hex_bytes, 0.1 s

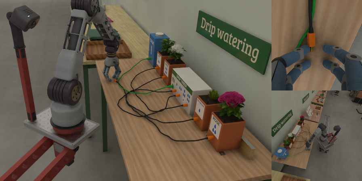R -129 761 1585, 1 100 -3, -86 0 -51, 25, tips 18 -21 147, 18 21 147, -18 20 146, -18 -21 146. Base. Camera 777, 2 47 88, 100 -4 0

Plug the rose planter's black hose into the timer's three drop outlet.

85D7FA80C7FD8057F0CCA800800800800800800800800800800800800800800800
